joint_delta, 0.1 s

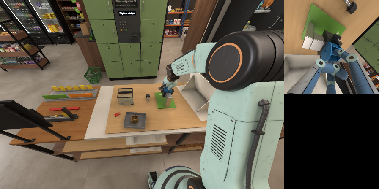R joints 0 23 103 -17 27 12, 580 -37 1039, 39 -13 -91, 92 4 38, 26, tips 0 28 103, 16 5 150, -16 6 150. Torso joints 308. Base. Head -4 48. Camera 48 205 1559, 67 -4 -74, -7 -100 0

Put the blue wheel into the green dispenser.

R500505502496494504485t500500500i486497495m513497495 B500500500
